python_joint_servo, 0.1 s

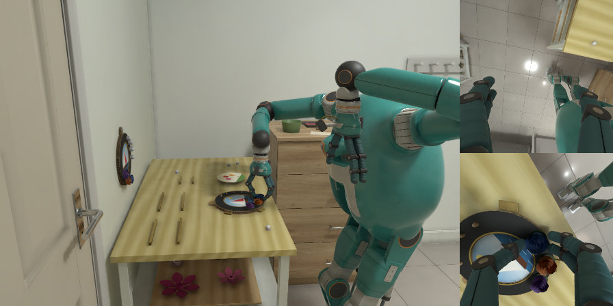R joints 71 62 -73 120 75 -80 -65, 374 -184 33, 0 0 -100, -77 64 0, 34, tips 0 -25 145, 12 26 146, -12 26 146. L joints 98 103 -60 128 -61 99 -38, 307 321 314, -1 0 -100, 0 -100 0, 126, tips 0 75 145, 12 -74 147, -12 -74 147. Torso joints 473. Base. Camera 786 1139 619, -20 -94 -28, -98 21 0
right.servo_j([1.241, 1.079, -1.271, 2.102, 1.302, -1.404, -1.142])
right.gripper.move(0.034)
right.move_thumb(0.000, -0.025, 0.145)
right.move_index(0.012, 0.026, 0.146)
right.move_middle(-0.012, 0.026, 0.146)
left.servo_j([1.710, 1.790, -1.052, 2.229, -1.064, 1.725, -0.663])
left.gripper.move(0.126)
left.move_thumb(0.000, 0.075, 0.145)
left.move_index(0.012, -0.074, 0.147)
left.move_middle(-0.012, -0.074, 0.147)
torso.move(0.473)
base.move(0.000, 0.000, 0.000)

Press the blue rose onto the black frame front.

right.servo_j([1.267, 1.092, -1.251, 2.120, 1.340, -1.428, -1.137])
right.gripper.move(0.033)
right.move_index(0.012, 0.025, 0.146)
right.move_middle(-0.012, 0.025, 0.146)
